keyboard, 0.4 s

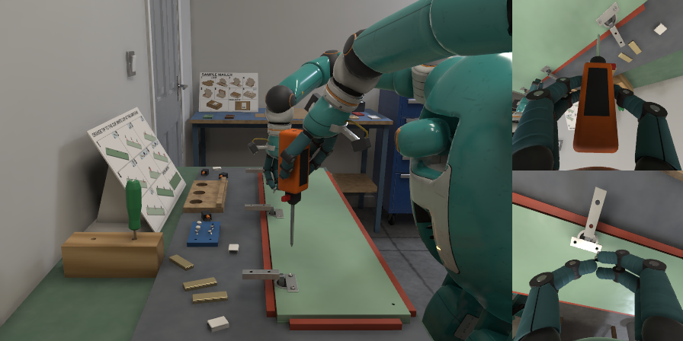R 60 364 1106, 0 100 0, -37 0 93, 0, tips 0 -9 129, 12 8 131, -12 5 129. L 70 209 753, -41 85 35, -64 1 -77, 35, tips 0 26 145, 12 -27 146, -12 -26 146. Base. Camera 461, 0 27 96, 100 -1 0

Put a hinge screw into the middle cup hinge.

R> d18 f34 w8 q10 thumb 0 -1 1 L> x15
